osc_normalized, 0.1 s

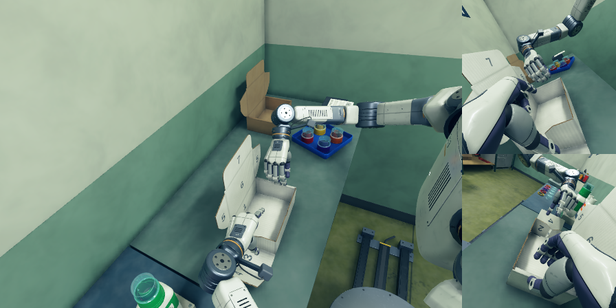R 487 -116 895, -25 16 -96, -2 99 17, 32, tips 15 23 124, 21 70 125, 4 70 125, -12 71 121, -28 73 109. L 479 118 902, -8 -55 -83, -20 83 -52, 72, tips 16 12 123, 15 -105 124, 6 -44 74, -10 -40 66, -21 -39 60. Base. Camera 283 508 1564, 43 -64 -64, -87 -49 -9

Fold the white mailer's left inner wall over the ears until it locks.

[0.007, 0.051, -0.012, 0.018, -0.025, 0.000, 0.49, 0.001, 0.013, 0.000, 0.000, -0.013, 0.000, 0.000, -0.013, 0.000, 0.000, -0.016, 0.000, 0.000, -0.016, 0.000, -0.006, 0.021, -0.003, 0.003, -0.009, 0.007, -0.03, 0.000, -0.056, -0.003, 0.000, 0.056, -0.009, 0.000, 0.000, 0.000, 0.000, 0.000, 0.000, 0.000, 0.000, 0.000, 0.000, 0.000, 0.000]
